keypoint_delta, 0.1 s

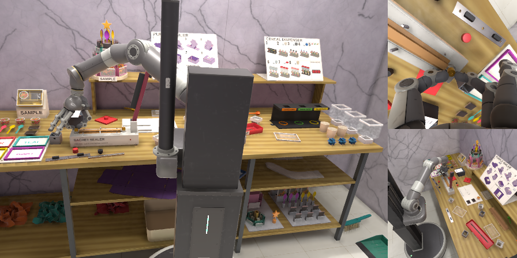R -556 649 1410, -9 99 -10, -67 -14 -73, 11, tips 0 -20 158, 30 110 169, 0 14 160, -30 110 168. Base. Camera 739, 3 40 92, 100 -7 0

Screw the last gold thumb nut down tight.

R504500494489499494494502524t500510495i500492505m500486492r500492505 B500500500
